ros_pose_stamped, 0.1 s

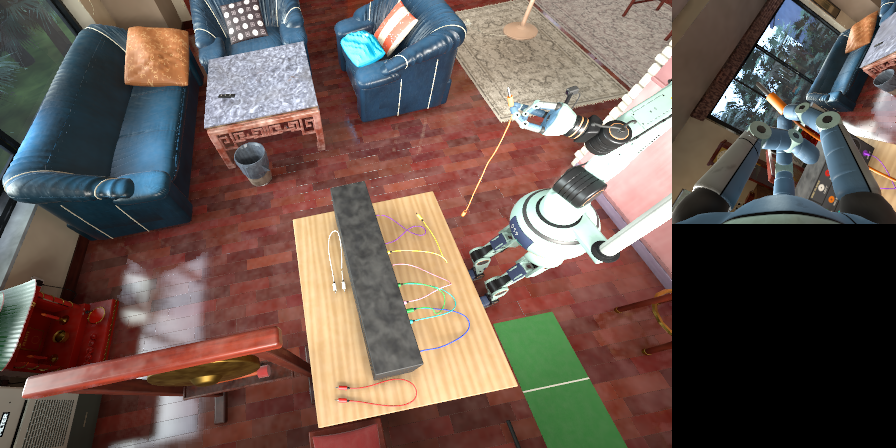R 303 -134 636, 76 -64 16, 12 -10 -99, 14, tips 0 28 102, 7 4 146, -7 5 146. Base. Camera 932 465 1254, -4 -51 -86, -97 24 -9
pose: {position: {x: 0.3030, y: -0.1340, z: 0.6357}, orientation: {x: -0.275, y: 0.588, z: -0.690, w: 0.319}}
gripper: {position: 0.0135}
thumb: {thumb_x: 0.0000, thumb_y: 0.0282, thumb_z: 0.1019}
index: {index_x: 0.0067, index_y: 0.0042, index_z: 0.1458}
middle: {middle_x: -0.0067, middle_y: 0.0046, middle_z: 0.1459}
base: {forward: 0.0000, left: 0.0000, turn_left: 0.000}

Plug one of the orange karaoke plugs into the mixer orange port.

pose: {position: {x: 0.3067, y: -0.1261, z: 0.6357}, orientation: {x: -0.283, y: 0.585, z: -0.686, w: 0.329}}
gripper: {position: 0.0177}
index: {index_x: -0.0110, index_y: 0.0026, index_z: 0.1358}
middle: {middle_x: 0.0110, middle_y: 0.0032, middle_z: 0.1361}
base: {forward: 0.0001, left: -0.0001, turn_left: 0.000}
